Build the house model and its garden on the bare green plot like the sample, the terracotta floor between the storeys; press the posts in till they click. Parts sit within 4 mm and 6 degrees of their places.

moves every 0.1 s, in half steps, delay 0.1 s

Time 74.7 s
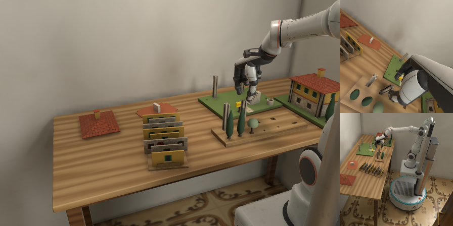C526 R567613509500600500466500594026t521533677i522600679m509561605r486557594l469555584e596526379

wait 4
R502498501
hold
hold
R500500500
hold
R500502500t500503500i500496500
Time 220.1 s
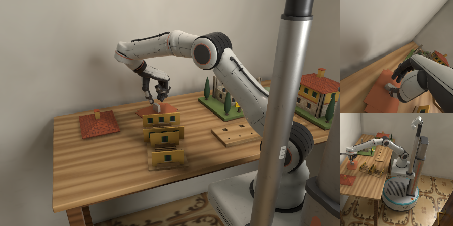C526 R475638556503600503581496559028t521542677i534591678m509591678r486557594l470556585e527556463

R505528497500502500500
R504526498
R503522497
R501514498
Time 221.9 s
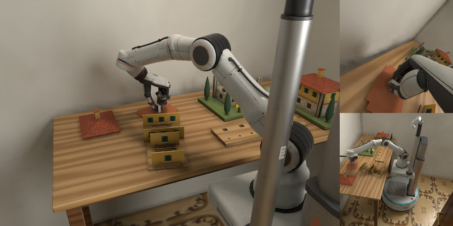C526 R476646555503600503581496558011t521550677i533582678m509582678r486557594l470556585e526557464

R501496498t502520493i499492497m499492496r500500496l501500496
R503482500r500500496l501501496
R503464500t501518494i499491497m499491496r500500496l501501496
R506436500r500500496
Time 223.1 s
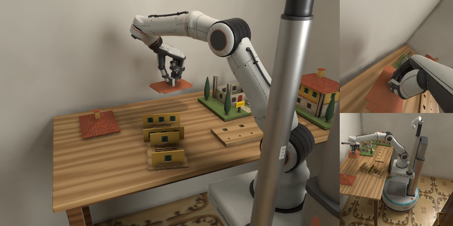C526 R496613560502600503584497555008t521553677i534583678m509582678r486558581l469559573e540545460

R603470521500506497500
R605472523500508497500r499502499
R608472523501508498500
R608474523501508498500
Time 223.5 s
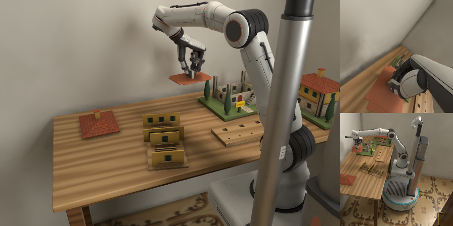C526 R519606565502600502586497551008t521553677i534583678m509582678r486560580l469560573e551539457

R605472523501506498500
R605472523500506500500
R605474523500508500500
R608474523501508498500
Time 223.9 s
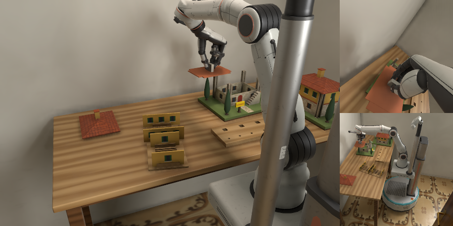C526 R542601571502600502588498547008t521553677i534583678m509582678r485561580l469560572e560535456

R605478523500506497500
R603496521500506497500
R594518521501506498500
R565540514
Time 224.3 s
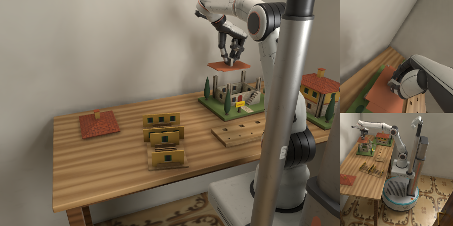C526 R566597576502600501591498542008t521553677i534583678m509582678r485561580l469560572e566535457

R533552505501504498500
R510546501
R501530498
R498512499
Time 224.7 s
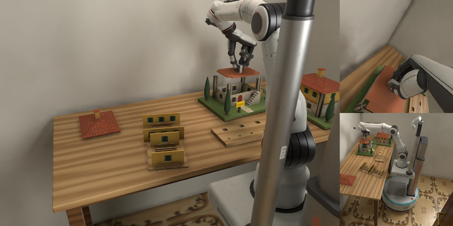C526 R575607578502600501592498539008t521553677i534583678m509582678r485561580l469560572e568535459

hold
hold
R500498497
Rt500517494l501499502
hold
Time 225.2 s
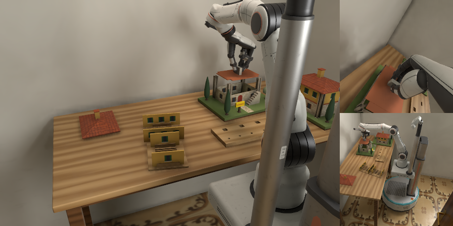C526 R575609578502600502592497539008t521553677i534583678m509582678r485561580l469560572e568535459

hold
Rl501499501
hold
Rt501518494l501499501
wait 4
R500500497500500497500
R498504496501500496500
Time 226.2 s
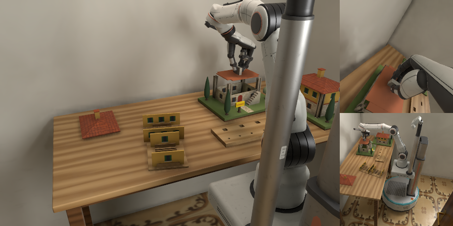C526 R575609578503600502592497539008t521552677i534582678m509582678r485561580l469558574e568535459

R498508496500500497500
R500508497
R501508498
R500506497
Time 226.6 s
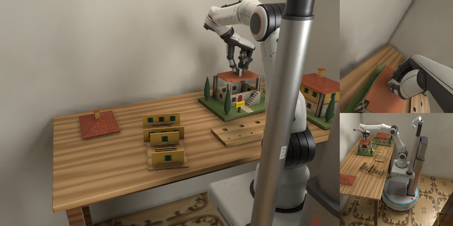C526 R575611578505600502592495539008t521552677i534582678m509582678r485561580l469558574e568536459

R500506497
R501506498
R501506498
R501504498
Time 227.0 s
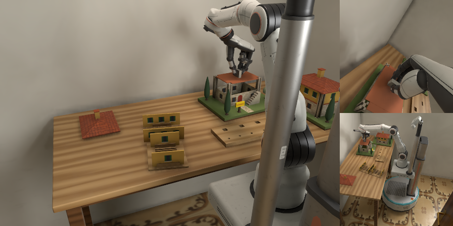C526 R575612578505600502592495540008t521552677i534582678m509582678r485561580l469558574e568536459

hold
hold
hold
R500506497
R500518497
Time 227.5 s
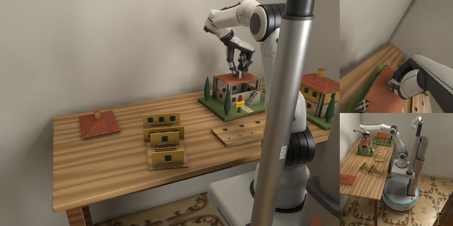C526 R575613578505600502592495539008t521552677i534582678m509582678r485561580l469558574e568536459

R501530498
R501536498
R500540497
R500536497
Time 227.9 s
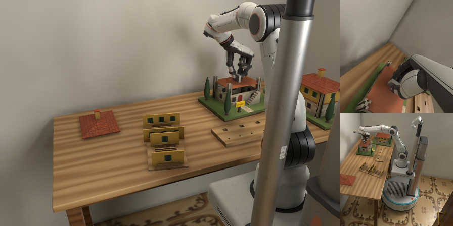C526 R575620578505600501592495539008t521552677i534582678m509582678r485561580l469558574e567536460

R501526498
R501514498
R501508498
R501504498
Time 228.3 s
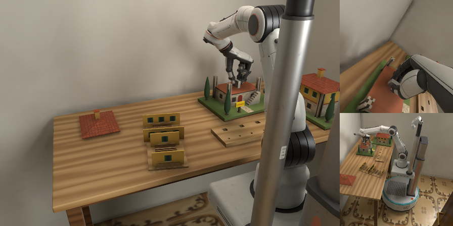C526 R575626578505600501592495539008t521552677i534582678m509582678r485561580l469558574e567537462

R501500498
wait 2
Rt500509497i499496499m500495498l500499501
Rt499500500i500499500m500499500l500500501
Rt500499500i500501500m500501500l500501500
Rt500499500i500502500m500502500l501501500
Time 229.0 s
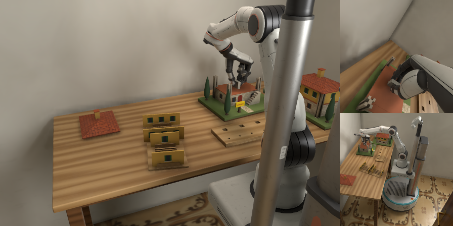C526 R575627578505600502592495540011t521551677i534583678m509583678r485561580l468558575e567537462

Rt500499500i500503500m500503500l501500500
Rt500498500i500503500m500503500
Rt500491500i500507500m500507500r500497504l501498503
Rt501492500i500505500m500505500r500498504l501498505
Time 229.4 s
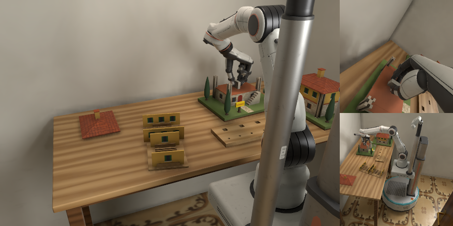C526 R575627578505600502592495539016t521549677i534586678m509586678r485561580l468558574e567537462

Rr500497509l501499505
Rr500500506l501500504
Rr500499504l501501504
Rr500500503l501500502
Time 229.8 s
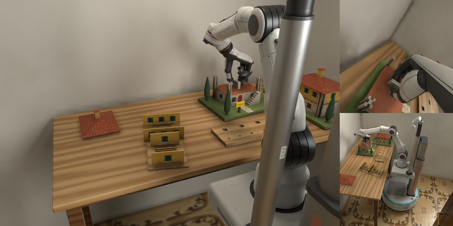C526 R575627578505600502592495540028t521542677i534591678m509591678r485558589l469556581e567537462

Rr500500503l501500502
Rr500500503l501499502
Rr500500503
Rr500499502
R500488497
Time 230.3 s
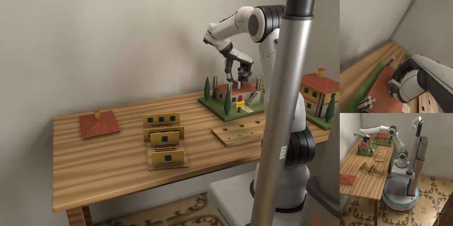C526 R575627578505600502592495539028t521542677i534591678m509591678r486558593l470556584e567537462

R500470497
R495446493500496500500
R485430487500492500500
R463430473501486498500
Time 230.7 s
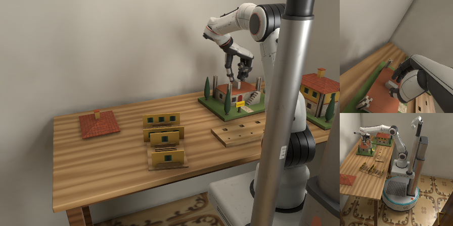C526 R574619577505600502591495541028t522542677i534591678m509591678r486557593l470556584e567536460

R436450455501476498500
R417474443500468500500
R411494441500466500500
R410508439500464500500
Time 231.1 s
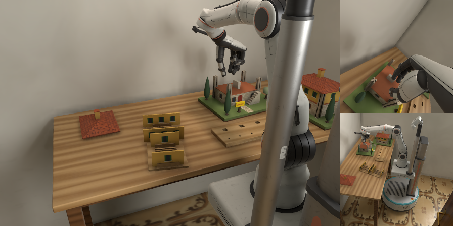C526 R559609567505600504581494558028t522542677i534591678m509591678r486557593l470556584e567531448

R409512437500464500500
R411510438500464500500
R412512439499464502500
R410512439500464503500
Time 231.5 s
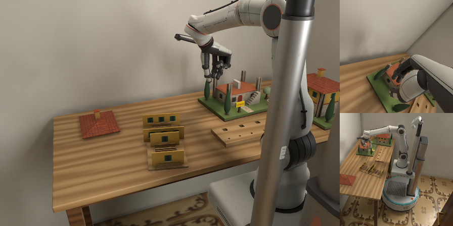C526 R539612554506600506562492578028t522542677i534591678m509591678r486557593l470556584e568527435

R410512439500464503500
R410512439499464502500
R411512441499464502500
R411512441500464503500
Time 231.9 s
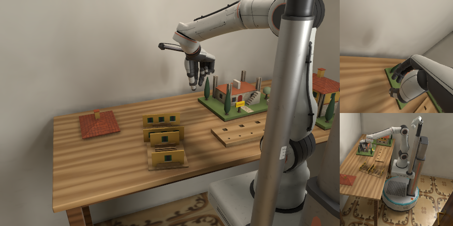C526 R519615541504600508539491592028t522542677i534591678m509591678r486557593l470556584e571526427

R412510439500466503500
R412512439499466502500
R410514439499464502500
R414520443499464504500
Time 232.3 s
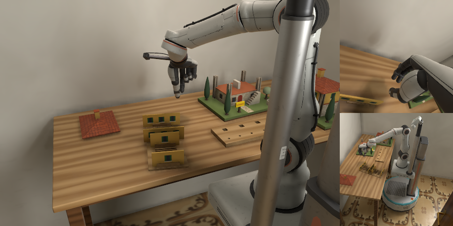C526 R499618528503600509513490599028t522542677i534591678m509591678r486557593l470556584e572526423

R420530449499468504500
R439540460500476503500
R461544474499484502500
R481540486497490503500
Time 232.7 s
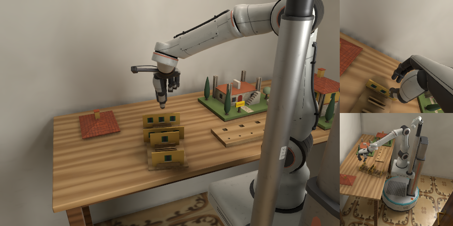C526 R483625518501599510492490599028t522542677i534591678m509591678r486557593l470556584e570526424

R494530495
R501516498
R503510500
hold
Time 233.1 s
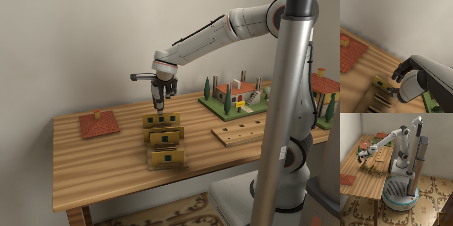C526 R481631517499600509489491599028t522542677i534591678m509591678r486557593l470556584e568526425

hold
R501498498
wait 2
Rt500506500i500495500m500494500
hold
Rt500506500i500494500m500494500
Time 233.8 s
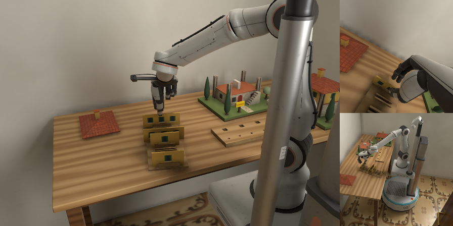C526 R481631517499600509489491599026t522543677i534590678m509590678r486557593l470556584e568526425

Rt500502500i500498500m500499500
Rt500505498i499497499m500497498r500500499
Rt500502500i500497500m500498500r500500501
Rt500504499i500497499m500497499r500500499
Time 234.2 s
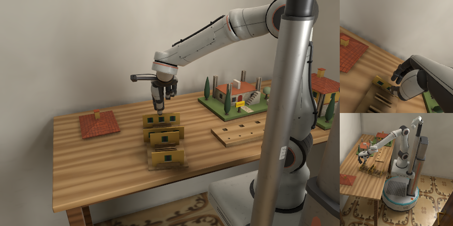C526 R481631517499600509489491599014t522549677i534584678m509584678r486557593l470556584e568526425

Rt500509498i499496499m500495499r500501496l500501497
Rt499500500i500500501m500499500r500500501l500500501
Rt500502500i500499500m500499500r500500501l501500500
Rt500495502i501502501m500503501r500500503l501500502
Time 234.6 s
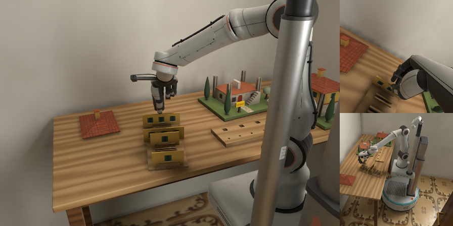C526 R481631517499600509489491599003t522556675i533580677m509580677r486557591l469556583e568526425

Rt500497501i500501500l501500501
R502506501
R502522501
R500530500
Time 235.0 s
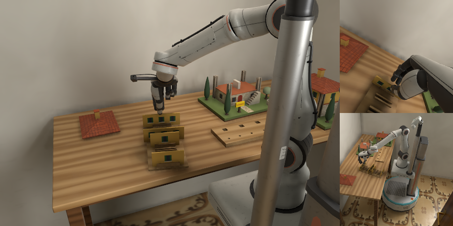C526 R481632517499600509489491599010t521551677i534582678m509582678r486557594l470556585e568526425

R500526500502500501500
R502516501
R503506500
hold
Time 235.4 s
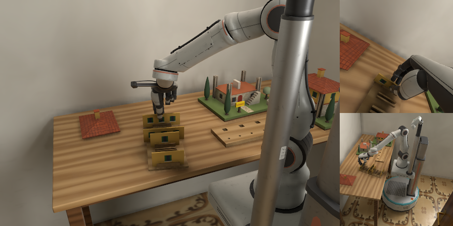C526 R481637517499600510489490599010t521551677i533582678m509582678r486557594l470556585e565527427

hold
hold
Rt500506500i500495500m500495500
hold
Rt500506500i500494500m500495500
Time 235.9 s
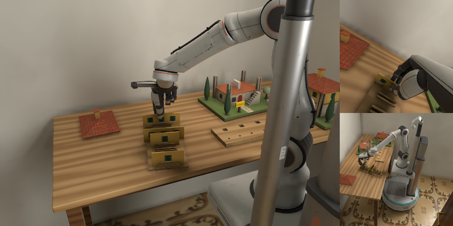C526 R481638517499600510489490599008t521552677i534581678m509582678r486557594l470556585e565527427

Rt500501500m500499500
Rt501506498i499497499m500497499r500500498l500500499
Rt501512495i499495497m499495497r500500496l500500496
Rt502517494i498493497m499493496r500500496l501500496
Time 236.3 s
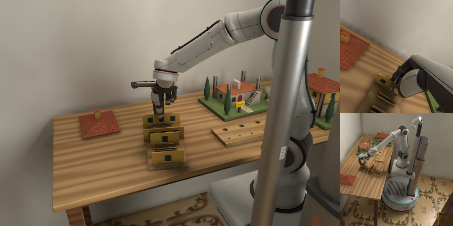C526 R481637517499600510489490599002t521554677i534577679m509578678r486557594l470556585e565527427

Rr500500496l501501496
R503492500r500500496l501501496
R502480501r500500496
R502466501t501514495r500501496l500501497
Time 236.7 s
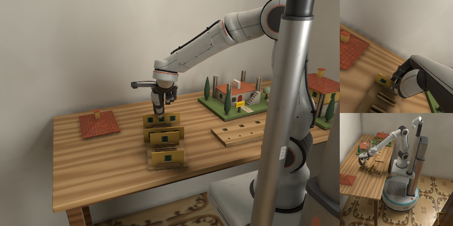C526 R481637517499600510489490599000t521556676i533577678m509577677r486557588l470557579e565527427

R503456500r500501496l500501497
R512440508
R526422522500498500500r500501496l500501497
R545420537498494499500
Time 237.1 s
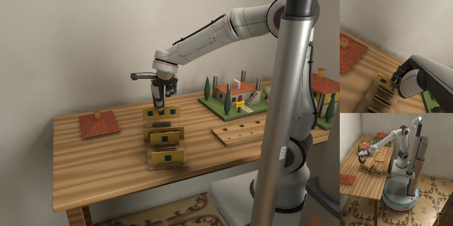C526 R482628518499600510489490599000t521556676i533577678m509577677r486558584l470558576e569526424

R560430550498492499500
R572446560498494499500r499502498l500501498
R581458565500494500500
R584468568500492500500
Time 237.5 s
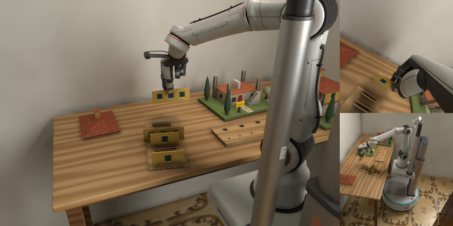C526 R494613528499600508485492598000t521556676i533577678m509577677r486559581l469559573e576525420

R584470568501492498500
R583472570500492497500
R582474567500492497500
R584474568501492498500
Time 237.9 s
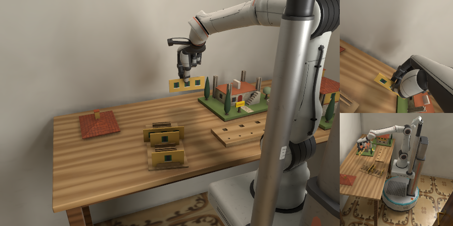C526 R512606543499600507478493597000t521556676i533577678m509577677r486560580l469559572e576525420

R584474568501492498500
R583472570501492498500
R581472568501492498500
R584472568503492497500
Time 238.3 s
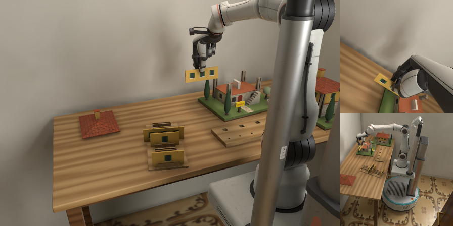C526 R530601559499600506472494596000t521556676i533577678m509577677r486560580l469559572e575526426

R584474568503492497500
R584474568500492497500
R584474568500492497500
R584480568501492498500
